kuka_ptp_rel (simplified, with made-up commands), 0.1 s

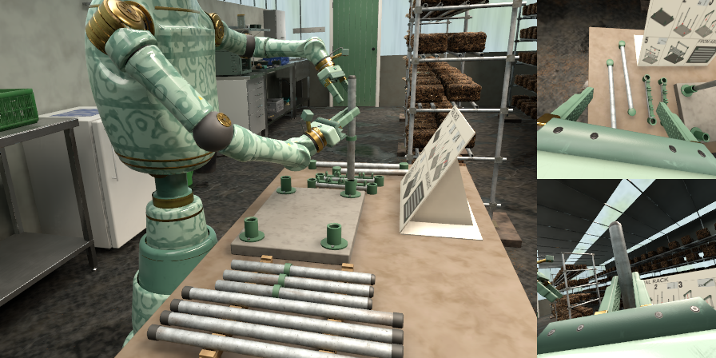R joints 46 3 -82 62 -94 -61 -12, 533 119 281, 67 57 48, 65 -76 0, 21. L joints 4 80 -6 107 -119 60 -13, 476 456 277, 57 -15 -81, -26 -97 0, 110. Torso joints 403. Base. Camera 665 -1134 483, -28 91 -30, 96 28 -4

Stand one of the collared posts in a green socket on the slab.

R: PTP_REL {A1 -0.21, A2 -0.70, A3 -0.27, A4 -2.08, A5 -0.65, A6 -1.07, A7 1.80}
R: GRIP(0.1)
L: PTP_REL {A1 0.07, A2 -0.02, A3 -0.05, A4 0.03, A5 -0.06, A6 0.05, A7 0.03}
